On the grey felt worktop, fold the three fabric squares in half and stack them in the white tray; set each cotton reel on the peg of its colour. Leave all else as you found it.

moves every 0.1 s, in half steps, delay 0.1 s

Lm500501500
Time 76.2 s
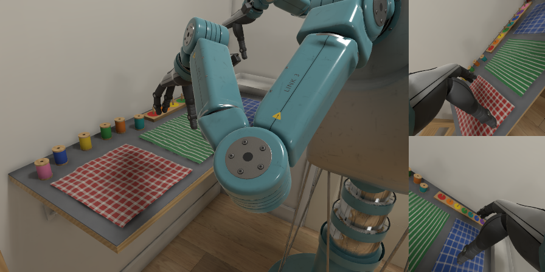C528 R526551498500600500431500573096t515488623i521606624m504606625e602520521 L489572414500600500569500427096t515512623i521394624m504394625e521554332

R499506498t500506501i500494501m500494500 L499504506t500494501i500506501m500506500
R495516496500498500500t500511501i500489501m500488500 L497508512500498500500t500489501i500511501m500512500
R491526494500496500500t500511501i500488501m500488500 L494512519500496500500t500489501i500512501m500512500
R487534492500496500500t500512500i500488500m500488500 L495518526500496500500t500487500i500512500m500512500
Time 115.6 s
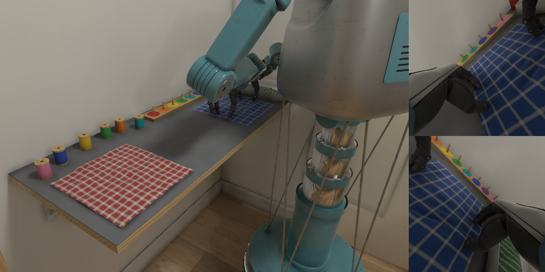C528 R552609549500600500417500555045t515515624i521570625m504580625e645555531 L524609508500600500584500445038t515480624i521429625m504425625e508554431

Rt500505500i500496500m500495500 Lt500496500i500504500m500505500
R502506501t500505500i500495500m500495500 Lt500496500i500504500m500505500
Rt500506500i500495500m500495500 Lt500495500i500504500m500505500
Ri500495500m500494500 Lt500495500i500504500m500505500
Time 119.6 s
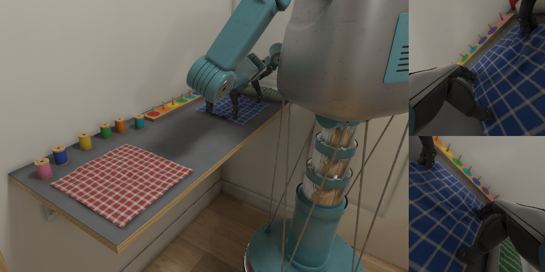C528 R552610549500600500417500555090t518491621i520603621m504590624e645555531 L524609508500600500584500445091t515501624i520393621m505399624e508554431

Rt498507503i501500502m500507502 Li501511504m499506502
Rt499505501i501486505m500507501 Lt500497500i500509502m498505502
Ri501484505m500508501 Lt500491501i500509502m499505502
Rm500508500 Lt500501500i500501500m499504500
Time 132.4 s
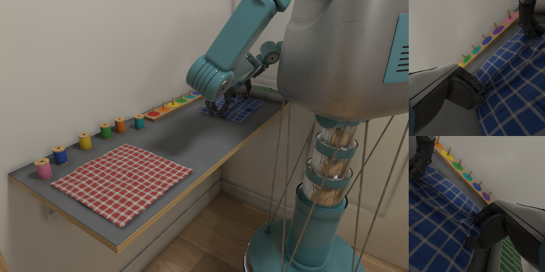C528 R544609552500600500413500550041t515519625i521575625m504575625e636543541 L520609512500600500587500451012t515467624i521440625m504439625e508554434

hold
Rt500501499i500501500m500501500 Lm500501500
Rt501494499i500507500m500506500 Lt499506501i501494502m500494501
Rt501486499i500514499m500512500 Lt499523503i501477504m500479503
Rt500480500i500523499m500517500 Lt500539500i501462501m500465501
Rt500480501i500528498m500523500 Lt501536499i500462499m500462499
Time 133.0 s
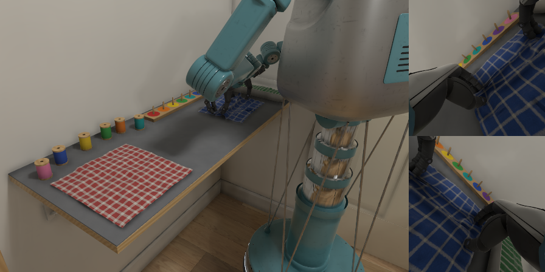C528 R544609552500600500413500550063t516508624i521588625m504584625e636543541 L521609512500600500587500450044t515484627i521428628m504423627e508554434

Rt500484500i500514500m500525499 Lt501528496i500462494m500468496
Rt500491500m500523498 Lt500514498i499476493m500476496
Rm501517498 Li500490497m500483496
Ri500498501 Lt499500500i500503501m500496499
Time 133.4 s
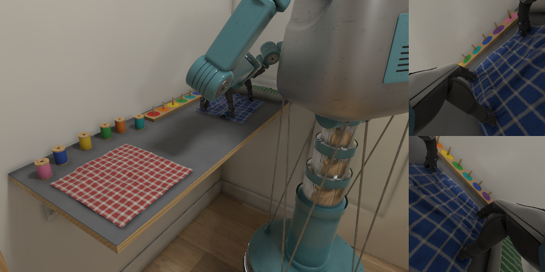C528 R544610553500600500413500550096t515493625i521602625m504610624e636543541 L520610511500600500587500451096t515511623i521388622m504389623e508554434

Rm500502501 Li500508503m500506501
Rt500505501i500495501m500493502 L499500502m500509503
Rt500512502i500490502m500489503 Lt500499500i500503501m500507502
Rt500519503i500486502m500487502
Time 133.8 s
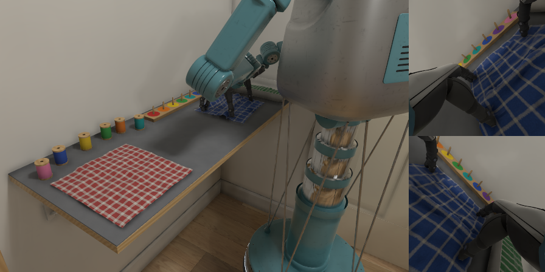C528 R544609553500600500413500550093t515496625i521598626m504609625e636543541 L520609512500600500587500451096t515510624i521396625m504394625e508554434

Lm500504501
Rt500511501i500494501
Rt501505500i500499500m500498500 L497502501m500503501
Rt501500500i500502500m500501500 Lm500503501
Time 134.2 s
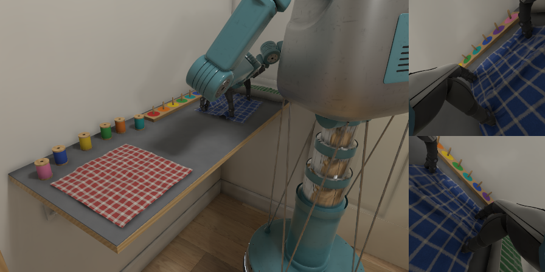C528 R544609552500600500413500550075t515505627i521590627m504601626e636543542 L520609512500600500587501451096t515509624i521397625m504395625e508554434

Rt500496499i500504499
Rt500495499 L500502500m500503500
Rt500494499i500504499m500502500
Rt500494499i500503499 L500502500
